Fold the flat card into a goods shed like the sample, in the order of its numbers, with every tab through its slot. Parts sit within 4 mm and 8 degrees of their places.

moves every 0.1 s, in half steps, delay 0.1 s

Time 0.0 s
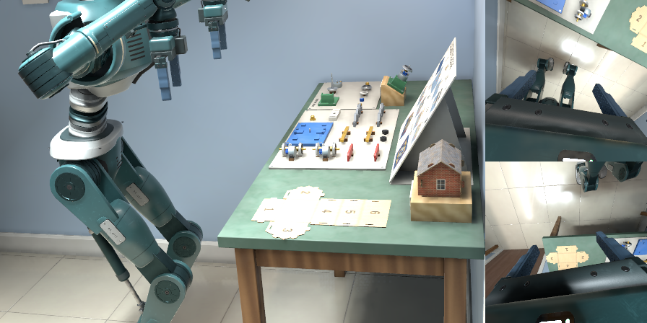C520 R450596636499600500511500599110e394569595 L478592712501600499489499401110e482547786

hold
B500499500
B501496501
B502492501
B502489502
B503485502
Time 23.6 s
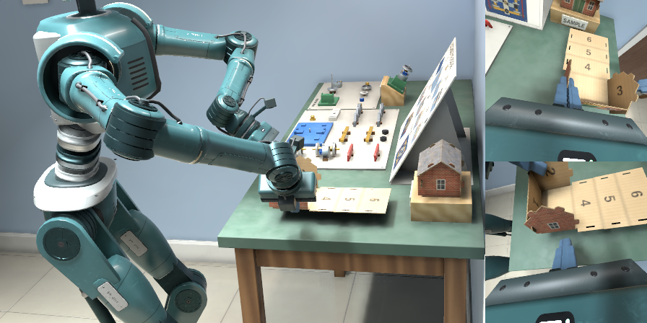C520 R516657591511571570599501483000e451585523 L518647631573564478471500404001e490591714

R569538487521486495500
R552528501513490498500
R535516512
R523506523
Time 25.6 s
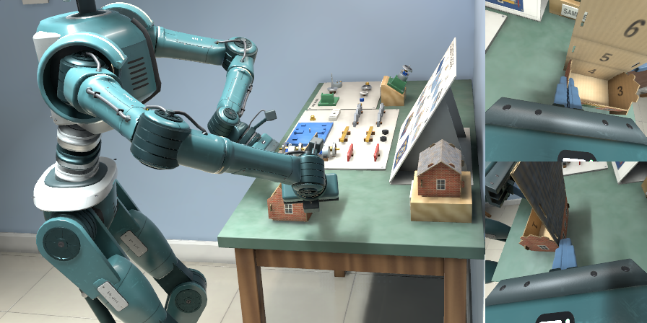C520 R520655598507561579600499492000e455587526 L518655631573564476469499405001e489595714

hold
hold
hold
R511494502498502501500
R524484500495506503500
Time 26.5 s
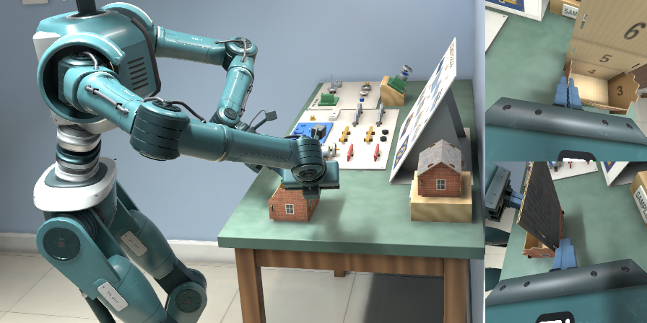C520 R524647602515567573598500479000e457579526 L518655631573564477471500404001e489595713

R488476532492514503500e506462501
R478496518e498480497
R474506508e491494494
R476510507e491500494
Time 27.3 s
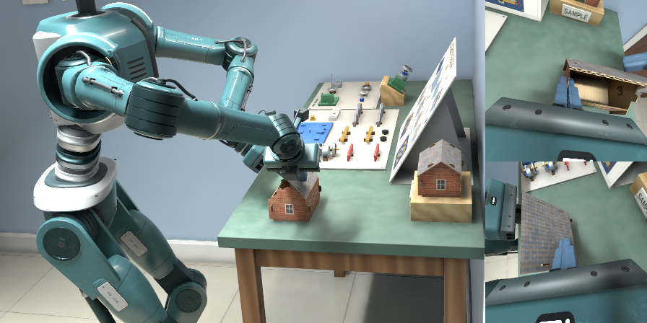C520 R517645608520571568596500471000e456574525 L518655631573564477470500405001e489595714

R492516503
R491518504
hold
R495512503
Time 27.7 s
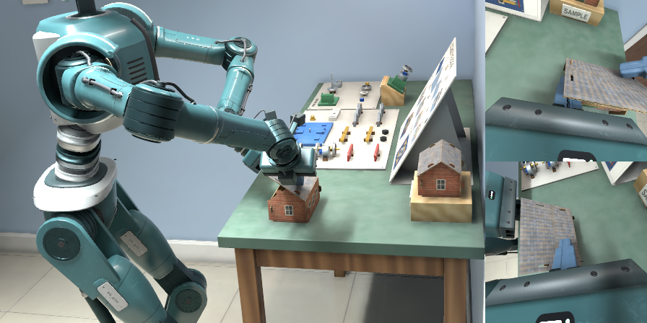C520 R516647609521570568596499471000e455575525 L518655631573564477470501405001e489595713

hold
hold
L503502501498498501520
R498510504 L501500502
R501500502 L491488504
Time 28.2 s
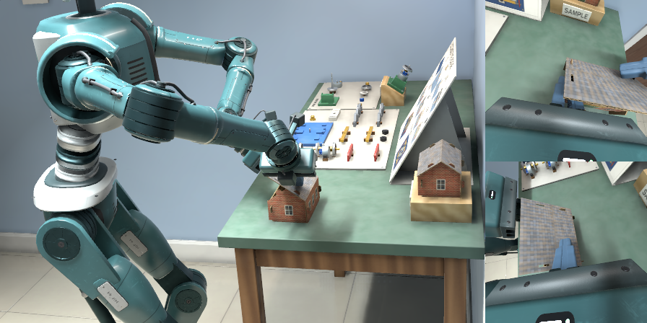C520 R516647609521570568596500471000e455575525 L518655631573564478470500404016e489595713

R506488501 L477476509
R499472503 L470470513
R488460508 L473472521
R474464518 L487478545498504508500
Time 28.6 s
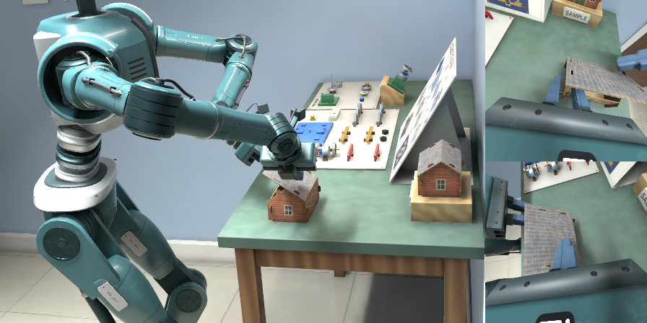C520 R515641610520571568596500472000e454573524 L512649634573564477471500404021e489593716

R465474527 L507484570497508517540
R463490523 L520484581495512525540
R466502514 L522478577494516531539
R476514507e496494498 L521470563493516532500
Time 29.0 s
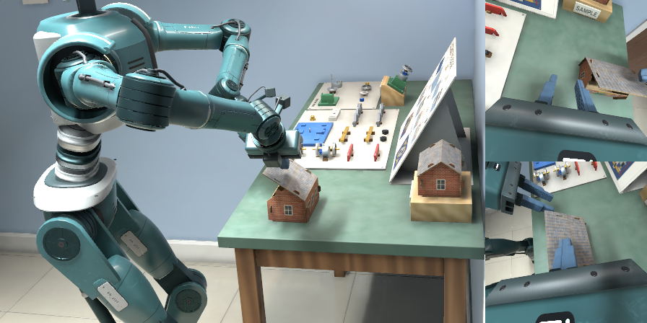C520 R507638614520571568596500472000e452570523 L515645651558575469463491407045e484582739

R485524506e504502502 L520464550492514530500
R491528504e508506504 L517462535492512530500
R493532500 L510466522494510526500
R497532499 L505480511496504515500
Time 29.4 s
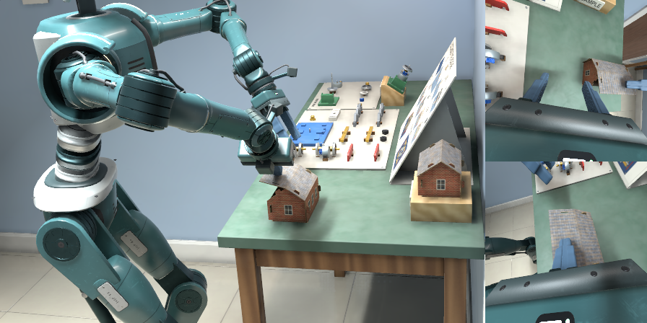C520 R504643615520570568596500472000e453570524 L519636659538583459458476412066e477571750

R499532498
R503528498
R505524497
R502522499
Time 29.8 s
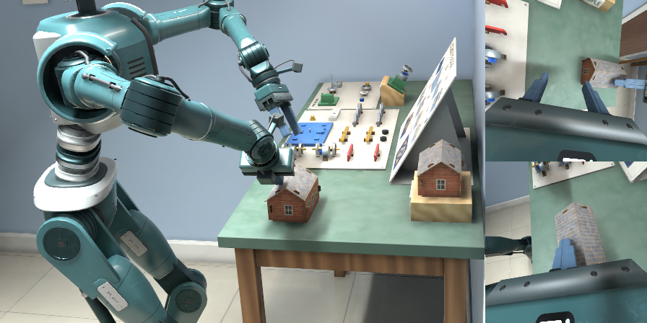C520 R505648615520570568596500472000e455573524 L519635660536584459459475412066e477570751

R501526497
R499524498 L502502499
hold
hold
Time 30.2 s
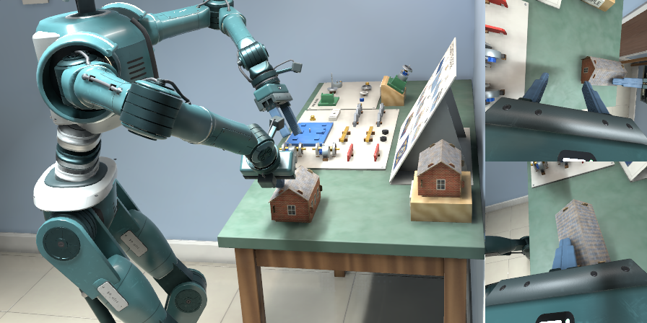C520 R505649614521570568596499472000e455574524 L519636660536584459459475412066e477570751

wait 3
L503502501
hold
L503502501
hold
hold
R498494501
R496472498497500502540
R493450486494500502540
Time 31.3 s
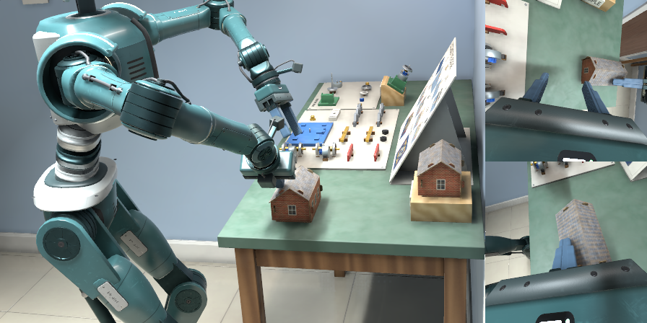C520 R505648614520571568596500471000e454572524 L519636660536584459459475412066e477570751

R486438469492500503540
R482436449491500504540
R478440433488500504540
R473450422488498504540
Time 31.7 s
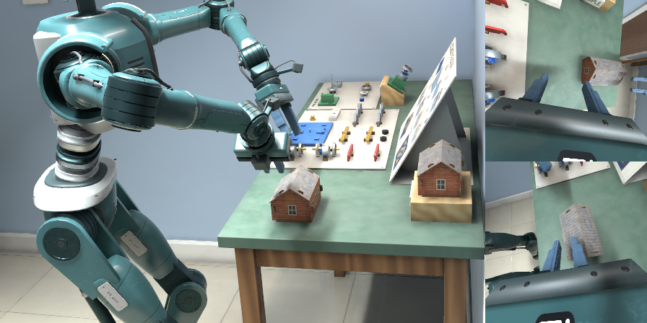C520 R502635606519575563596500471030e441568518 L519636660536584459459475412066e477570751

R471460416486498505500
R475474425489500505500
R482484442491500504500
R492494467
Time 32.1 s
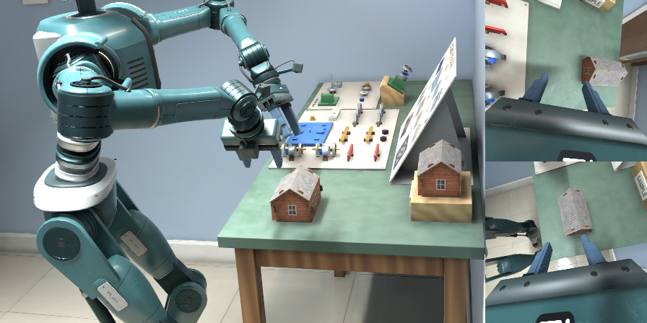C520 R496627589517581556596500472065e427570513 L519636660536584459459475412066e477570751

R498498489
hold
hold
hold
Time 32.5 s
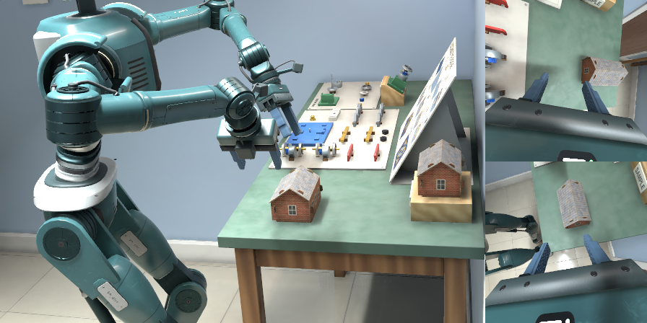C520 R496626586516582555596500472065e426570513 L519636660536584459459475412066e477570751

hold
hold
hold
hold
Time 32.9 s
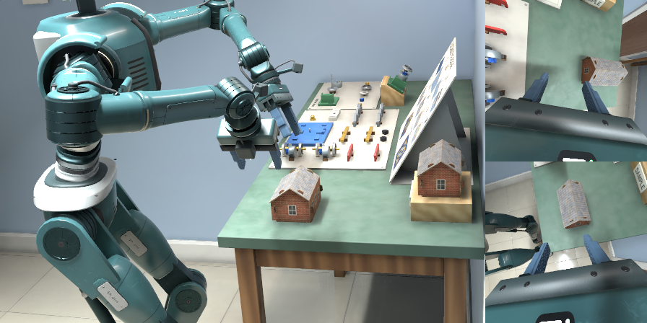C520 R496626586516582555596500472065e426570513 L519636660536584459459475412066e477570751

hold
hold
hold
hold
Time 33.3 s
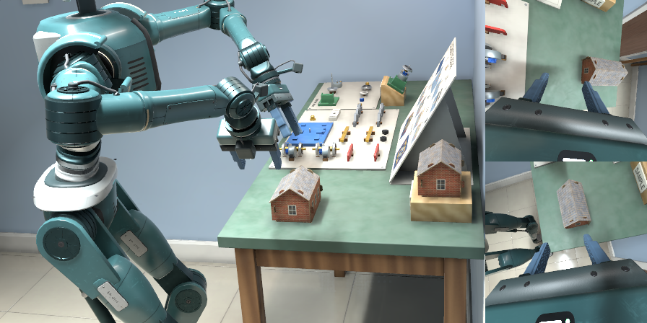C520 R496626586516582555596500472065e426570513 L519636660536584459459475412066e477570751

done
